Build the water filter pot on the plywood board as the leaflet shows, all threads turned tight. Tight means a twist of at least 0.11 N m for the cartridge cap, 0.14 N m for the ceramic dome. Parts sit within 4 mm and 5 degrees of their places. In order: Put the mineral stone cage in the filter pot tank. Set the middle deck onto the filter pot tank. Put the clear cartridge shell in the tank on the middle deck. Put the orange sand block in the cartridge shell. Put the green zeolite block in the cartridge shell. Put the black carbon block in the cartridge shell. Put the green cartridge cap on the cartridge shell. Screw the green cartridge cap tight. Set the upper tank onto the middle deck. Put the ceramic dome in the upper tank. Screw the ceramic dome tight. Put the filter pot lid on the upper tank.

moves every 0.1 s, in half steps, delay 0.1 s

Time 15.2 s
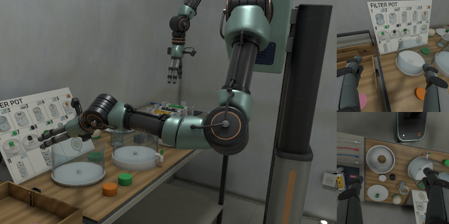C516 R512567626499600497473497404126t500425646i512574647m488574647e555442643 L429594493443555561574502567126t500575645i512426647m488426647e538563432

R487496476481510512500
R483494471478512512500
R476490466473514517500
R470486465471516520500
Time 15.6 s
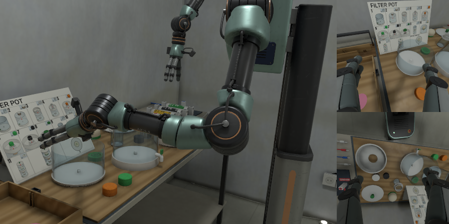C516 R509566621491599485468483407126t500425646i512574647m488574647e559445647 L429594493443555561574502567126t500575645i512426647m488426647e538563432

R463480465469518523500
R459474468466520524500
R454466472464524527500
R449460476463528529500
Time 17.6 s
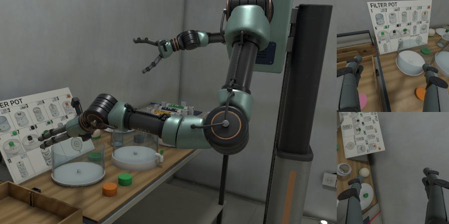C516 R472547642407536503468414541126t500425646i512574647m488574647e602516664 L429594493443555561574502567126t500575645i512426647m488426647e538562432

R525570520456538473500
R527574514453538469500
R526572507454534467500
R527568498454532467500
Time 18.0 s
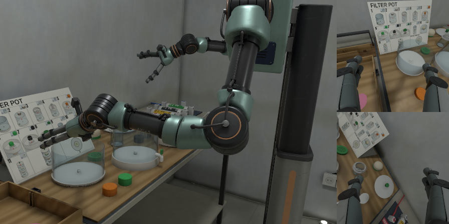C516 R477564646419557512470441575126t500425646i512574647m488574647e602537656 L429594493443555561574502567126t500575645i512426647m488426647e538563432

R528560493456530468500
R527552491462528470500
R526544488467524470500
R524536487470522472500
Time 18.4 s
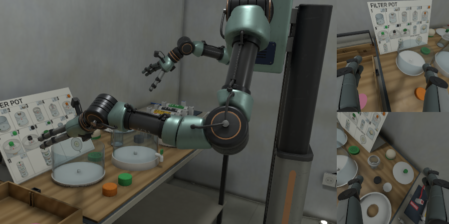C516 R482575645433574508477469592126t500425646i512574647m488574647e599544651 L429594493443555561574502567126t500575645i512426647m488426647e538563432

R523530489472522476500
R520522491478520479500
R519518493481516481500
R517512492484512483500
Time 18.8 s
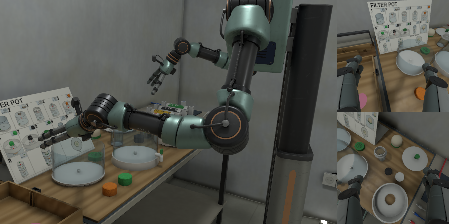C516 R486583642448585501488491599126t500425646i512574647m488574647e594550647 L429594493443555561574502567126t500575645i512426647m488426647e538563432

R514510492490510487500
R511506493492508490500
R508502495494506494500
R506500499496504495500
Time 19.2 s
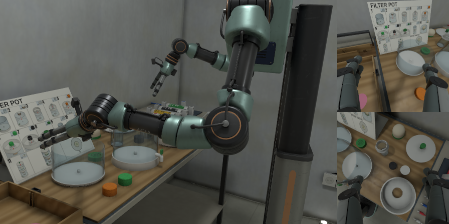C516 R489585641456590496495501600126t500425646i512574647m488574647e592552645 L429594493443555561574502567126t500575645i512426647m488426647e538563432

hold
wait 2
R503498499
hold
R506496499
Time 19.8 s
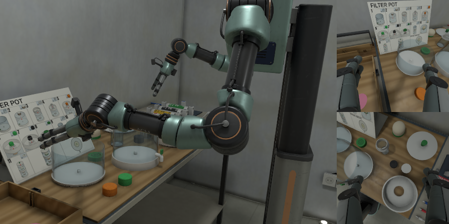C516 R490585641458591496497503600126t500425646i512574647m488574647e591553645 L429594493443555561574502567126t500575645i512426647m488426647e538562432

hold
hold
hold
B499499501
B494495508
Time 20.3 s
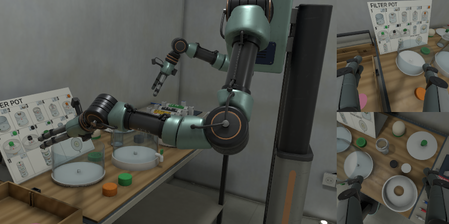C516 R490585641458591496497503600126t500425646i512574647m488574647e591552645 L429594493443555561574502567126t500575645i512426647m488426647e538562432

B486488519
B477479532
B469471542
B462464552
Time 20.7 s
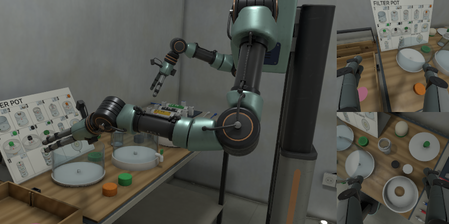C516 R489585638459591494492503600126t500425646i512574647m488574647e592552649 L435595488440555558570502571126t500575645i512426647m488426647e548562433

B456458561
B453454567
B451451571
B451451571
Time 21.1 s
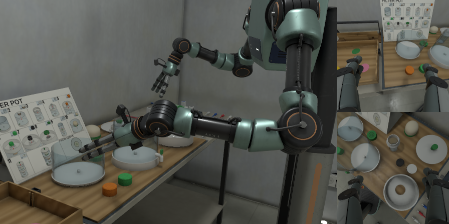C516 R494585633460591487476503597126t500425646i512574647m488574647e592552660 L465594476431555548558502581126t500575645i512426647m488426647e585562440

B452452569
B453454566
B456457563
B463465553
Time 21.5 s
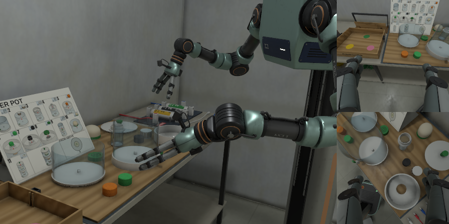C516 R498585629464591479457503590126t500425646i512574647m488574647e589552673 L501594469423555533541502591126t500575645i512426647m488426647e625563457

B470472543
B477479533
B486487520
hold
